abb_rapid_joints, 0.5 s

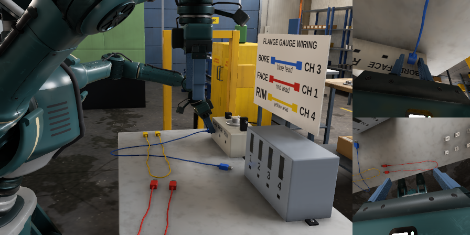R joints 133 27 -102 92 -52 98 -116, 406 -96 330, 0 0 -100, 0 -100 0, 110. L joints 99 70 -112 75 92 -53 12, 557 520 55, 43 4 -90, -10 99 -1, 36. Torso joints 379. Base. Camera 323 -726 440, 7 96 -26, 100 -7 1
T_ROB_R: MoveAbsJ [133.2,27.3,-101.8,92.3,-51.7,97.6,-116.3], vmax, fine, tool0;
T_ROB_R: g_MoveTo 110.0;
T_ROB_L: MoveAbsJ [99.1,69.8,-112.4,75.2,91.9,-52.5,12.1], vmax, fine, tool0;
T_ROB_L: g_MoveTo 35.7;
Set_torso [379.3];
Set_base [0.0,0.0,0.0];

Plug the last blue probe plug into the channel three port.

T_ROB_L: MoveAbsJ [100.8,71.5,-111.6,77.3,91.0,-54.8,12.6], vmax, fine, tool0;
